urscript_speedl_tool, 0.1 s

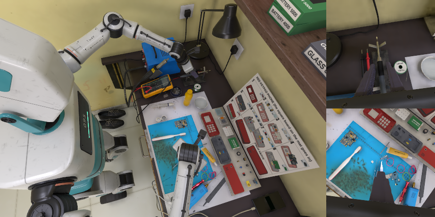R 135 778 156, 18 97 18, 71 0 -70, 0. L 205 821 651, 51 85 14, 27 0 -96, 30. Base. Camera 898, 1 89 45, 100 -2 0

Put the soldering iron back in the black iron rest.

speedl(in_tool([0.000, 0.000, 0.000, 0.00, 0.00, 0.00]), a=5) # right
rq_move(254) # right
speedl(in_tool([0.000, 0.000, 0.000, 0.00, 0.00, 0.00]), a=5) # left
rq_move(254) # left
set_base([0.000, 0.000, 0.00])
